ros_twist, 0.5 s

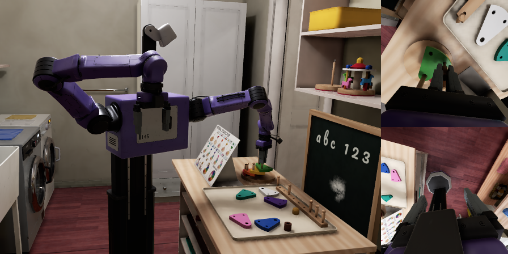R 386 -174 1259, 0 0 -100, 0 -100 0, 94. L 103 707 930, -1 -1 -100, 19 -98 0, 14. Base. Camera 1365 -740 1505, -79 58 -21, 59 81 3

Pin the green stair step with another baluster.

right_twist: {linear: {x: 0.000, y: 0.000, z: 0.000}, angular: {x: 0.00, y: 0.00, z: 0.00}}
right_gripper: {position: 0.094}
left_twist: {linear: {x: 0.001, y: -0.001, z: -0.051}, angular: {x: 0.00, y: 0.00, z: 0.00}}
left_gripper: {position: 0.000}
cmd_vel: {linear: {x: 0.000, y: 0.000}, angular: {z: 0.000}}
